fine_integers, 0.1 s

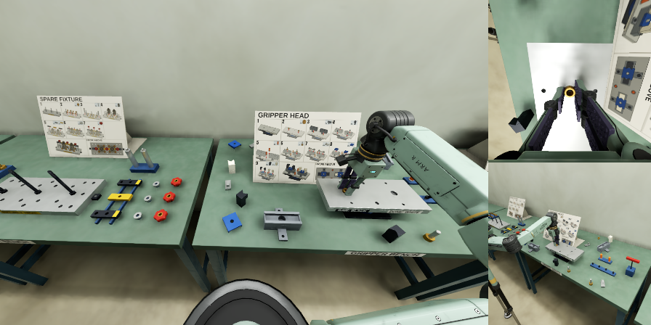R 621 -351 96, 0 0 -100, 100 0 0, 17. Base. Head 1 41. Camera 240 2 537, 76 2 -65, 2 -100 0
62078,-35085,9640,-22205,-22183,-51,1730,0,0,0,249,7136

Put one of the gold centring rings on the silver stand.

62078,-35071,9541,-22198,-22182,-47,2950,-4,-17,0,258,7136
